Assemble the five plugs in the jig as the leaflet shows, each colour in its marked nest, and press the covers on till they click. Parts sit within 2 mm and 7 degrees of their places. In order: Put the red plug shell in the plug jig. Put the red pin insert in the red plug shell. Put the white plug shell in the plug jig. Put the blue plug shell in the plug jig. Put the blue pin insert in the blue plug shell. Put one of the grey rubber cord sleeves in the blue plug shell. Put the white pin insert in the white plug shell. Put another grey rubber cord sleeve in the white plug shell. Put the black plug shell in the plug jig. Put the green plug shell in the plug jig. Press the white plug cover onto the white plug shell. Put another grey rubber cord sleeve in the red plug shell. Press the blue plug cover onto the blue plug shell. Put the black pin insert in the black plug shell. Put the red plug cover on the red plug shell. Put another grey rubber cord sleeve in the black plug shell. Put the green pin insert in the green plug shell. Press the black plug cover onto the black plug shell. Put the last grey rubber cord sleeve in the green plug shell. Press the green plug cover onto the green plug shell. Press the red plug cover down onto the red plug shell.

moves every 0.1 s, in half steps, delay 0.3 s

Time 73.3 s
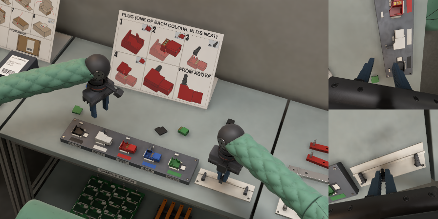C546 R567868527500600500588500453010e634806420 L457853587500600499428499430045e339820549

R386482551500496500500e439478609 L465510621503560500500e542512519
R384486552500496500500e433482609 L466512622503560500500e550512522
R387488549501496501500e430486603 L469518614503558500500e554512524
R386488551501496501500e426488602 L473536597503554500500
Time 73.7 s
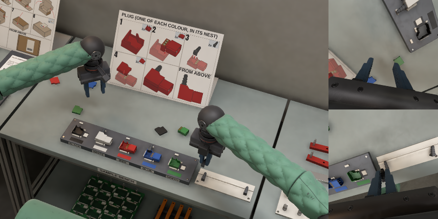C546 R551858535500600500589500455010e626797436 L452854609500600499408500461049e343822551

R386488551501494501500e420488600 L480554571503548500500
R386488551 L488556540503532500500
R388488548501496501500 L497544516501518501500
R387492549501496501500e408504592 L500524500
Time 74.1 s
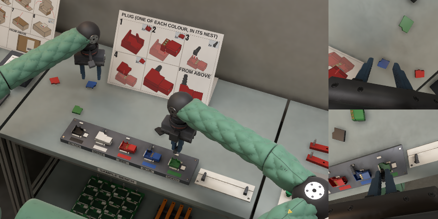C546 R525855548500600500591500458010e612792457 L445859637500600499400501508049e351823554

R393500549501494499500e406504585
R403520543e414516576 L501496496503500500500
R419542535501496501500e428530567 L503496497
R455550521
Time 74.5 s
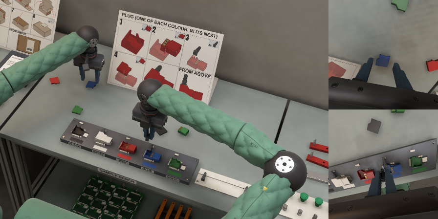C546 R500854560500600499592500461010e595789475 L443869643500600499403500524049e352828555

R482544508
R499526499
R501514496
hold
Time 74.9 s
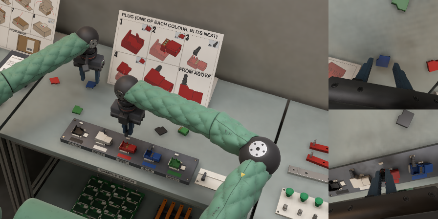C546 R484861568500600499593499464010e581792488 L443870642500600500403500524049e352828555

hold
hold
hold
hold
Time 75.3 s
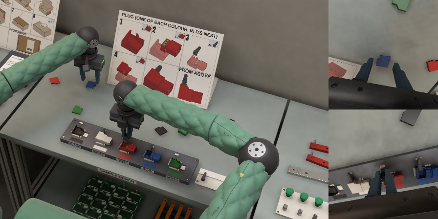C546 R483866568500600500593500464010e581795489 L443869642500600500403500524049e352828555

hold
R503496497 L503494497
hold
hold
R503498497
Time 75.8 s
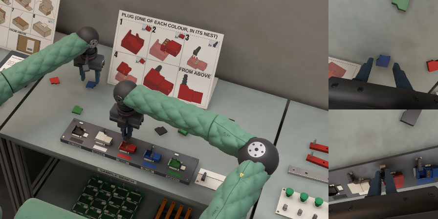C546 R483866568500600500593500464010e581794489 L443869642500600500403500524049e352828555

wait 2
R498496496500498497500
R497496495499496492500
R497500495499498489500
R498504496
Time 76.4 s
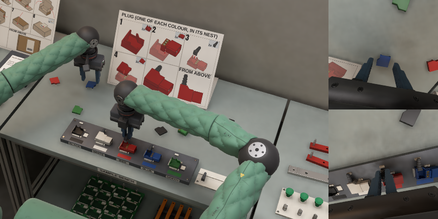C546 R484866568500600500593500464010e581795488 L444869642500600500403500524049e352828555

R500508497
R503508497
R503508497
R503506500
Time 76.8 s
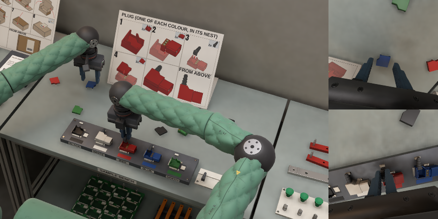C546 R483866568506600499593494465010e578793490 L443869642500600500403500524049e352828555

R500506500
R500506500
R500506497
R501504496
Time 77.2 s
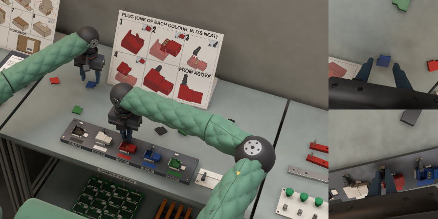C546 R483869568506600499593494465010e579794490 L444869642500600500403500524049e352828555

R500502494
hold
hold
hold
